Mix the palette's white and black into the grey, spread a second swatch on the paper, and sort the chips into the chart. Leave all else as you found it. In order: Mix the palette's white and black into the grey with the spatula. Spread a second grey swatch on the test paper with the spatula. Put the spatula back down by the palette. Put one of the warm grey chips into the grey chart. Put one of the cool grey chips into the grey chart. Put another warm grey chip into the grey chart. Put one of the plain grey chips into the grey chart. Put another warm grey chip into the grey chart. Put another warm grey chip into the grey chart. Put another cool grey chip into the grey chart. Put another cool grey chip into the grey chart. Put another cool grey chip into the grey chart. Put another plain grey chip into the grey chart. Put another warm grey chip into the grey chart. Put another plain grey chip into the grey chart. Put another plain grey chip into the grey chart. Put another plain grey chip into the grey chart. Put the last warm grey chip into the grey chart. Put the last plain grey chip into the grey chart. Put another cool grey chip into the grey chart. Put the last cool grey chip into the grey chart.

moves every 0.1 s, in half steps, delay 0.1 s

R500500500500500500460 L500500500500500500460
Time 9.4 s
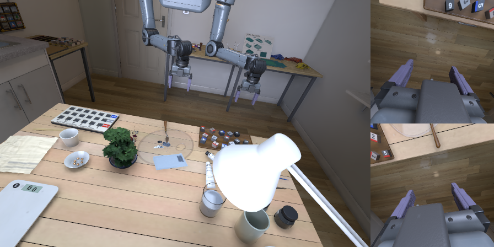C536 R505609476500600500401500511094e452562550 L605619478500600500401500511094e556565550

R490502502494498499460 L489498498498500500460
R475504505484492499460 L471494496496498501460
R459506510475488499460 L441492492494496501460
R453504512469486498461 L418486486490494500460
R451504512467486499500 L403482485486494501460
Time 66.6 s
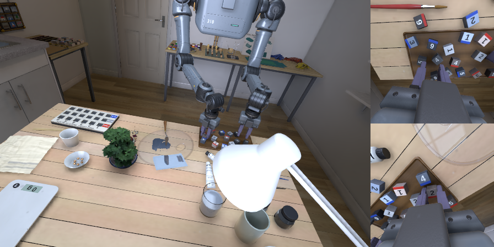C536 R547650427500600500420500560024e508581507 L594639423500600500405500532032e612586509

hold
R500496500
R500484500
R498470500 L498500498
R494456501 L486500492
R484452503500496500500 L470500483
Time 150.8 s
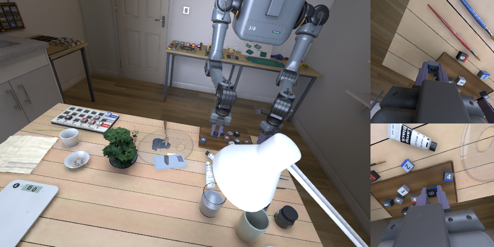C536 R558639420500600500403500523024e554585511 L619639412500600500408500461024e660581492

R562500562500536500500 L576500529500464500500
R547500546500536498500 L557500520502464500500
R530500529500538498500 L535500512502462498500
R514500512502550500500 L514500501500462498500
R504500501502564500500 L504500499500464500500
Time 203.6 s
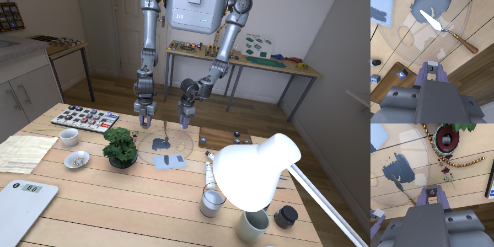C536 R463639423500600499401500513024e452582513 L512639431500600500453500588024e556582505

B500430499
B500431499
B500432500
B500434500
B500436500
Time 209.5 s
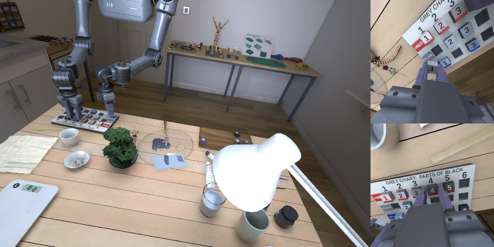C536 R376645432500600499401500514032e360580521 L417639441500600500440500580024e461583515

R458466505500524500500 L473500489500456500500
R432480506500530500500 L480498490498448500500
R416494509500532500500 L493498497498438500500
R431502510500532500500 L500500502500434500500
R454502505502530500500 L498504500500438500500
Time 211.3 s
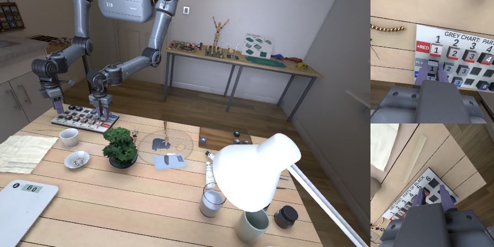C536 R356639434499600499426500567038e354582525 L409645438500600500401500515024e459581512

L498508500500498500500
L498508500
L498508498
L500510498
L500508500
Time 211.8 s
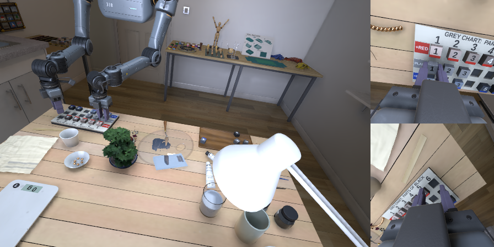C536 R356639434499600499426500567038e354582525 L409647438500600500401500514024e459581512

hold
L500502500
hold
hold
L500502500500500500510
L500502500500500500508
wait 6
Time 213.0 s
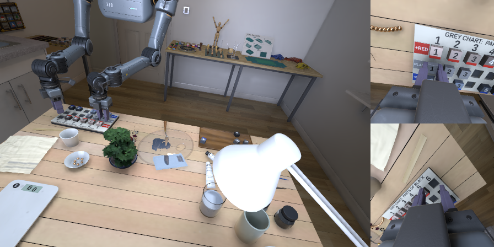C536 R356639434499600499426500567038e354582525 L409648438500600500401500514025e459581511

hold
hold
R500500500500506500500 L500490500
R500500500500514500500 L500474500
R509500504500520500500 L508462500500508500505
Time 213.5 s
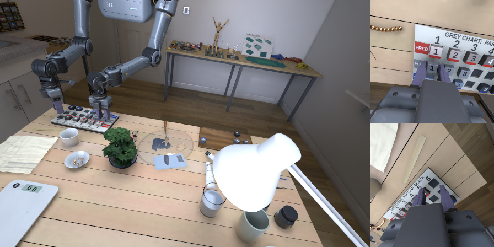C536 R356639434499600499429500571038e354582525 L409646438500600500401500514032e459581512

R525500513500522500500 L522458499500524500500
R548502525500520500500 L549470500500532500500
R575502537500520500500 L578488502500534500500
R591500546500522500500 L598498500500536500500
R596500549500522498500 L604500499500536498500
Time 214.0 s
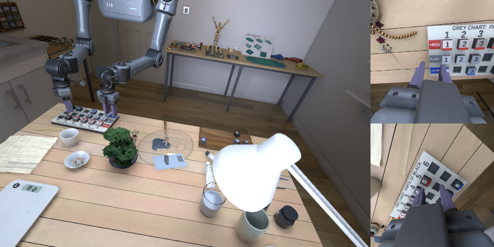C536 R371639442499600499445500584038e357584531 L425639438500600499409500542037e464584518

R594500550500522498500 L600500500502534498500
R596500549500520500500 L596500498502534500500
R594502548500520500500 L582502499500534500500
R591500546502522500500 L557500500500534500500
R576500539502522500500 L531500500500536500500
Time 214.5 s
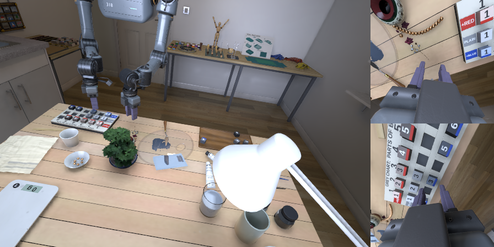C536 R398639455499600500464500593038e360586536 L449639438500600500428500569037e468586522

R552500526500520500500 L510500498500536500500
R528500515500516500500 L500500498500526498500
R509500506
L500500500500502500500
hold
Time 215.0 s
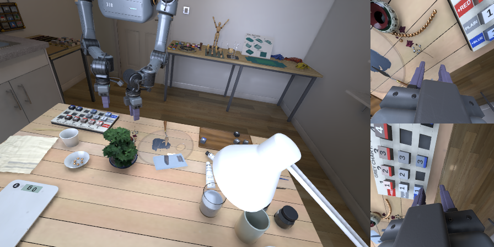C536 R406639459499600500475500597038e362586536 L450639437500600499443501582037e468585522

hold
B500502500
B500506500
B500511500
B500517500
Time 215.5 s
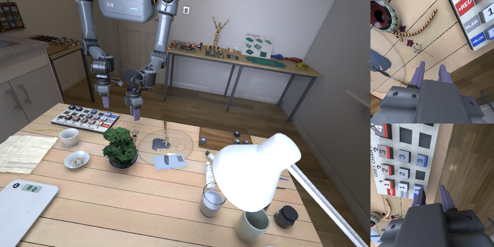C536 R408639459499600500475500597038e364586535 L452639437500600499443500582037e471585521

B500524500
R504500499 B500530500
B500535500
B500540499
B500545499
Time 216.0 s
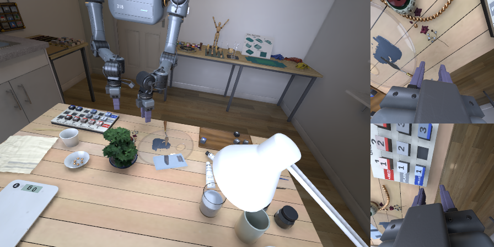C536 R423639457499600500475500597038e377586534 L467639436500600499443500582037e484585520

B500549500
B500553500
B500557499
B500561499
B500564500
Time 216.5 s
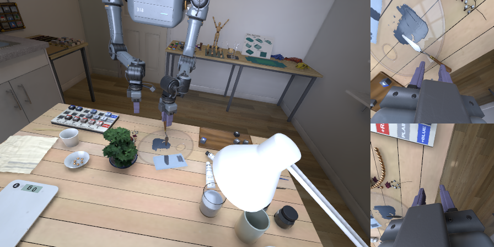C536 R455639454499600500475500597038e412586530 L500639432500600499443500582037e519585516

B500566500
B500568500
B500570499
B500571499
B500571500
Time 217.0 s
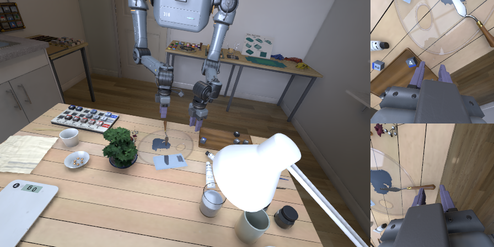C536 R490639450499600500475500597038e443586527 L534639428500600499443500582037e549585512

B499571500
B499570499
B499569499
B499569500
L500500500 B499566500
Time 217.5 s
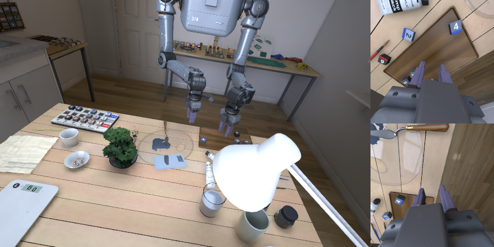C536 R529639446499600500475500597038e482586523 L573639423500600500443500582037e588585508

B499564499
B499561499
B499557500
B499553500
B499549500
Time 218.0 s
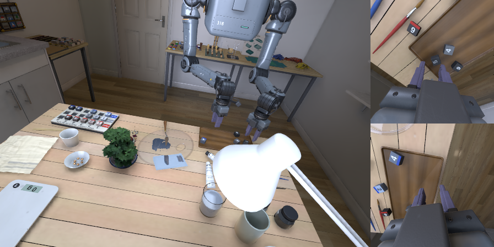C536 R563639442499600500475500597038e517586519 L607639420500600499443500582037e623585504

B499545500
B499540499
B499535499
B499529500
B499523500
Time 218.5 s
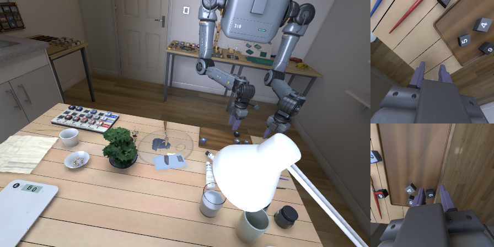C536 R586639440499600500475500597038e541586517 L630639418500600499443500582037e647585502

B500518500
B500512500
B500506500
hold
hold
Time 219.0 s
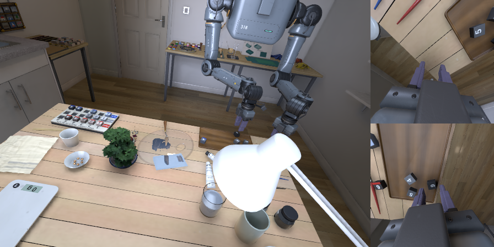C536 R593639439499600500475500597038e550586516 L637639417500600499443500582037e656585501

hold
hold
hold
hold
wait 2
R502514500
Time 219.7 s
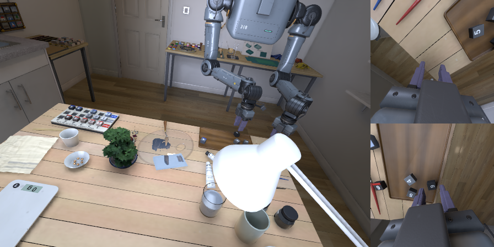C536 R592639439499600500475500597038e550586516 L637639417500600499443500582037e656585501

R506528499
R508536498
R506538499
R502534500
R500526500
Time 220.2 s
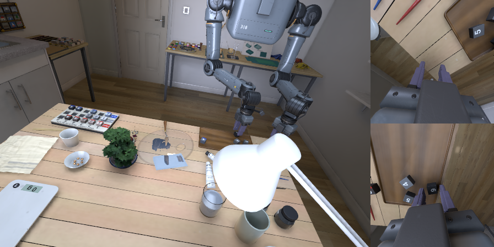C536 R594648439499600500475500597038e554585517 L637639417500600499443500582037e656585501

R500514500
R500504500
hold
R500498500500500500462
hold
hold
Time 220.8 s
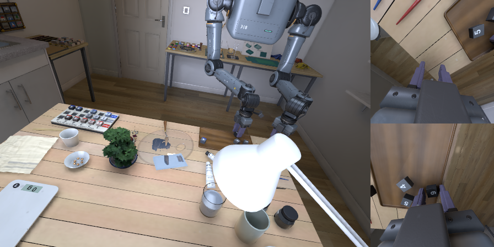C536 R594650439499600500475500597031e555585517 L637639417500600499443500582037e656585501

hold
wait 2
R500498500
R500484498
R498468498 L498500500
R490454500 L484500501
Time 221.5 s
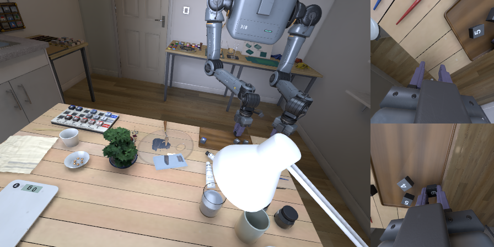C536 R594648439499600500475500597024e553585517 L637639417500600500443500582037e656585501

R478450503500498500500 L466500503
R452468506500486500500 L444500506
R426488508500474500500 L424500510
R408500512502470500500 L413500513
R400502512500470502500 L406500512
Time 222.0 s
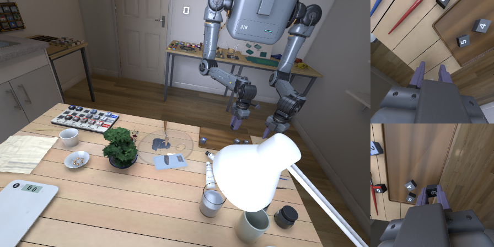C536 R584639440499600499466500594024e545587520 L625639418500600500443500582037e654585500

R400500510500470502500 L406500510500498500500
R402500509500468500500 L408500510
R406500510500468500500 L414498509
R414500511500470500500 L423500511
R434500506500470502500 L441500509
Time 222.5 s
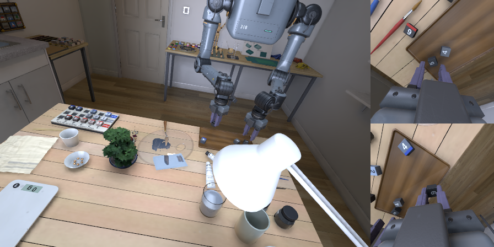C536 R556639443499600499439500579024e539588531 L599639421500600500443501582037e648582495

R458500503500472502500 L464498504
R482500500500482500500 L486500501
L496500501
L500500500
hold
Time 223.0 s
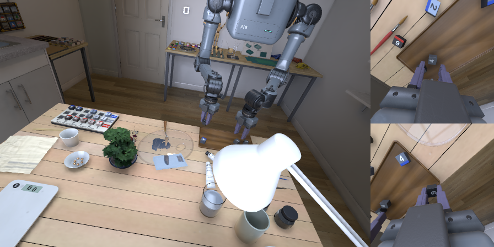C536 R546639444499600499425500566024e539588534 L590639423500600500443501582037e644581492

hold
hold
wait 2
L500512500
L500526500500498500500
L500536498500496500500
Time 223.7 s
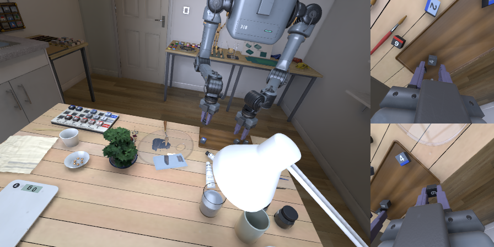C536 R546639444499600499425500566024e539588534 L590641423500600500442500582037e645581492

L500540498
L500534500
L500526502
L498514500
hold
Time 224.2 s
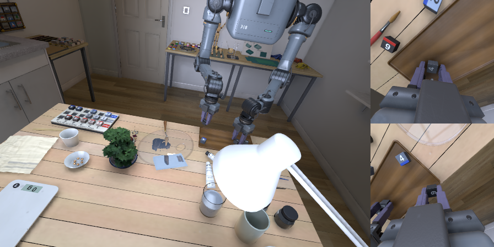C536 R546639444499600499425500566024e539588534 L590650423500600500441500581037e647580489

hold
L500500500500500500463
hold
hold
hold
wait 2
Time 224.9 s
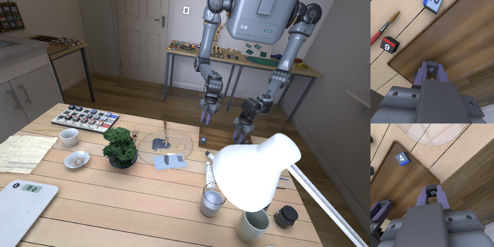C536 R546639444499600499425500566024e539588534 L590650422500600500441500581025e647580489

R500500500500496500500 L500496500
R500500500500472500500 L500482500
R502500498500446500500 L502466500
R514500489500446500500 L510454500
R527500476500458500500 L522452499500502500500
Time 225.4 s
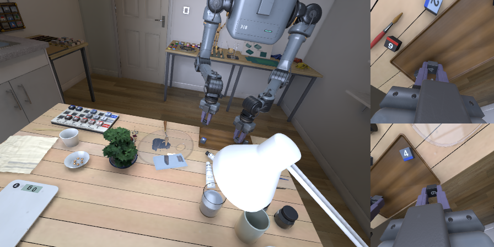C536 R546639444499600499412500548024e540588534 L590646422500600499441500581024e646580490

R547498455500464500500 L552470493500510500500
R565500441500464500500 L577488489500520500500
R574500435498462500500 L594498488500524500500
R568500438500462500500 L590502491500524500500
R549498454500464498500 L567502496500526498500
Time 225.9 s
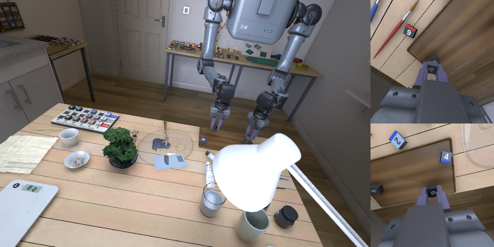C536 R562639429499600499400499508024e545586517 L609639420499600499454500589024e651584497

R532498468500462498500 L542500497500526498500
R513500487500450500500 L520500498502524500500
R503500497500438500500 L504500499502524500500
R498500502500434500500 L498500498500524500500
R498500502500432500500 L500500500500524500500
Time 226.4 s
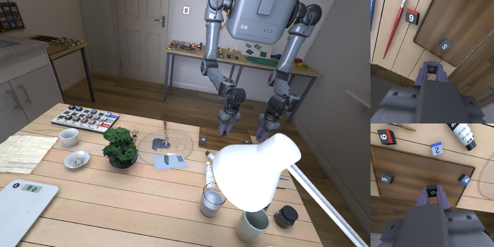C536 R568639423500600499406500466024e548585512 L617639420500600500474500597024e651584498

R500500500500432500500 L502500500500524500500
R500500498500434500500 L500500500500526500500
R500500500500434500500 L498500500500526500500
R500500500500434500500 L500500500500524500500
R500500500500432500500 L500500500500524500500
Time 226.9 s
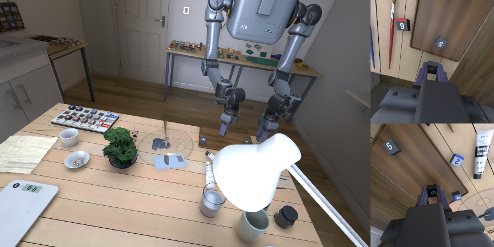C536 R568639424501600499446500416024e549584511 L617639419500600500499500600024e651583496

R500500500500436500500 L500500500500522500500
R500500500500462500500 L500500500500514500500
R500500500
hold
hold
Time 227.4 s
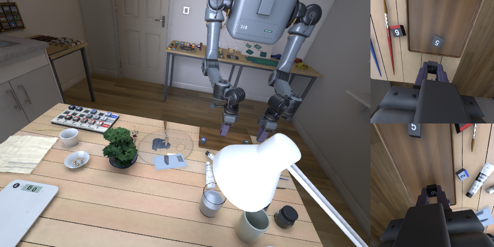C536 R568639424501600499487500401024e549584509 L617639420500600500514500599024e651583495

R500500500500500500500 B500498500
B500495500
B500490500
B500484500
B500478501
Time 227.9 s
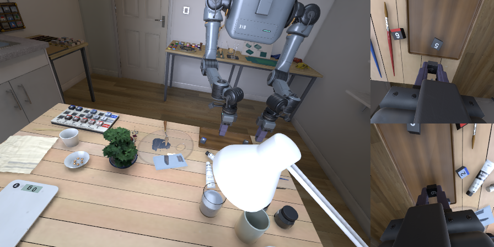C536 R566639424501600499487500401024e547584510 L614639420500600500514500599024e648583496

B501473501
B501468501
B500464501
B500459501
B500455501
